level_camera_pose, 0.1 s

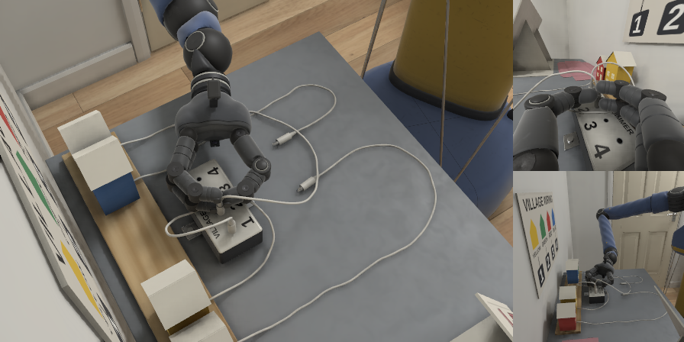R -60 744 392, 10 5 -99, -99 -3 -10, 0, tips 0 -13 158, 15 5 159, -15 12 160. Camera 813, -1 86 51, 100 1 0
R485686348510505401401497490000t500500500i500500500m500500500

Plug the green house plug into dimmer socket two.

R485688349510506401401497490000t500512493i500490495m500491495
